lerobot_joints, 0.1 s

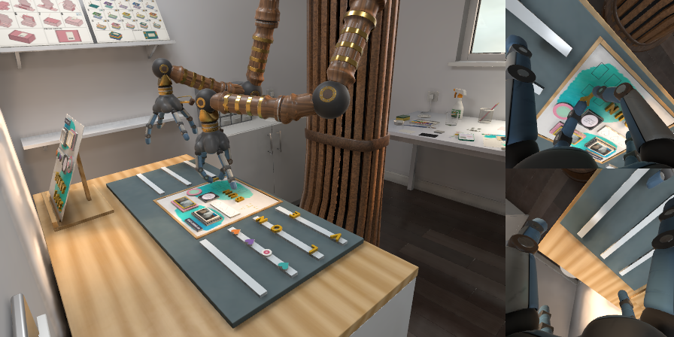R joints 81 13 -65 110 12 -115 -11, 523 -433 156, 0 0 -100, 100 0 0, 195, tips 0 -110 179, 146 0 158, 0 109 178, -146 0 158. L joints 17 29 -79 89 28 -95 59, 515 -94 55, 0 1 -100, -100 7 0, 22, tips 0 21 179, 136 0 166, 0 -21 178, -135 0 167. Torso joints 615. Base. Camera 1046 874 505, -55 -75 -36, -79 60 -6
{"right_j1.pos": 80.5, "right_j2.pos": 12.7, "right_j3.pos": -64.8, "right_j4.pos": 110.5, "right_j5.pos": 12.4, "right_j6.pos": -115.0, "right_j7.pos": -11.0, "right_grip.pos": 100, "right_thumb_x.pos": 0.0, "right_thumb_y.pos": -109.8, "right_thumb_z.pos": 179.2, "right_index_x.pos": 145.9, "right_index_y.pos": -0.2, "right_index_z.pos": 157.8, "right_middle_x.pos": -0.3, "right_middle_y.pos": 109.5, "right_middle_z.pos": 178.4, "right_ring_x.pos": -145.6, "right_ring_y.pos": 0.0, "right_ring_z.pos": 157.6, "left_j1.pos": 16.5, "left_j2.pos": 28.7, "left_j3.pos": -78.5, "left_j4.pos": 88.8, "left_j5.pos": 27.9, "left_j6.pos": -94.6, "left_j7.pos": 58.9, "left_grip.pos": 11, "left_thumb_x.pos": 0.0, "left_thumb_y.pos": 20.7, "left_thumb_z.pos": 179.0, "left_index_x.pos": 136.1, "left_index_y.pos": 0.0, "left_index_z.pos": 166.0, "left_middle_x.pos": 0.5, "left_middle_y.pos": -21.0, "left_middle_z.pos": 178.3, "left_ring_x.pos": -134.6, "left_ring_y.pos": 0.1, "left_ring_z.pos": 166.6, "t1.pos": 614.7, "forward.pos": 0.0, "left.pos": 0.0, "turn_left.pos": 0.0}

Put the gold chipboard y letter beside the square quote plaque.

{"right_j1.pos": 80.6, "right_j2.pos": 12.4, "right_j3.pos": -64.9, "right_j4.pos": 110.7, "right_j5.pos": 12.1, "right_j6.pos": -115.1, "right_j7.pos": -11.1, "right_grip.pos": 100, "right_thumb_x.pos": 0.0, "right_thumb_y.pos": -109.7, "right_thumb_z.pos": 179.3, "right_index_x.pos": 145.1, "right_index_y.pos": -0.2, "right_index_z.pos": 158.2, "right_middle_x.pos": -0.3, "right_middle_y.pos": 109.5, "right_middle_z.pos": 178.4, "right_ring_x.pos": -145.7, "right_ring_y.pos": 0.0, "right_ring_z.pos": 157.5, "left_j1.pos": 17.0, "left_j2.pos": 28.6, "left_j3.pos": -78.7, "left_j4.pos": 89.0, "left_j5.pos": 27.8, "left_j6.pos": -94.7, "left_j7.pos": 58.7, "left_grip.pos": 4, "left_thumb_x.pos": 0.0, "left_thumb_y.pos": 17.5, "left_thumb_z.pos": 177.6, "left_index_x.pos": 139.5, "left_index_y.pos": 0.0, "left_index_z.pos": 163.1, "left_middle_x.pos": 0.5, "left_middle_y.pos": -16.5, "left_middle_z.pos": 176.1, "left_ring_x.pos": -134.9, "left_ring_y.pos": 0.1, "left_ring_z.pos": 166.1, "t1.pos": 614.7, "forward.pos": 0.0, "left.pos": 0.1, "turn_left.pos": 0.0}
